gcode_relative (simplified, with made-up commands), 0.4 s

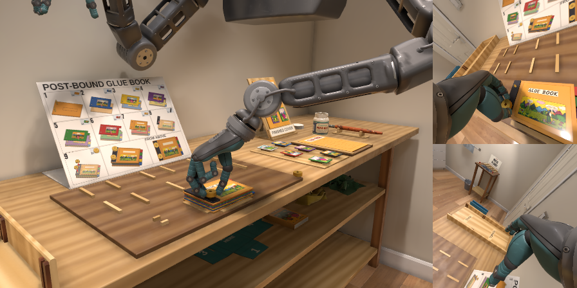R 506 -214 432, 0 0 -100, 100 0 0, 96, tips 15 -12 123, 21 106 124, 4 106 125, -13 107 122. L 380 107 55, 1 1 -100, -69 72 0, 18, tips 14 -31 124, 23 -63 125, 6 -63 125, -10 -43 56. Base. Camera 883 596 333, -71 -67 -24, -69 73 0

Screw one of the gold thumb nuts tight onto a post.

T2 G91 G1 X-0.1 Y2.0 Z0.0 A-0.1 B0.0 C-32.5 S3.0
